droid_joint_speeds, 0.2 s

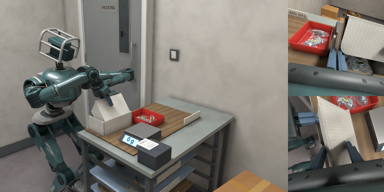R joints 101 33 -76 89 -73 86 -20, 499 -64 167, 10 43 -90, 98 -19 2, 54. L joints 96 33 -96 133 -158 88 95, 483 53 115, 92 -15 -35, -16 -99 1, 3. Torso joints 255. Base. Camera 1394 -1063 664, -51 79 -32, 84 55 2

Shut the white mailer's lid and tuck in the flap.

[0.00, 0.00, 0.00, 0.00, 0.00, 0.00, 0.00, 0.52, 0.00, 0.00, 0.00, 0.00, 0.00, 0.00, 0.00, 0.87, 0.000, 0.000, 0.000, 0.00]
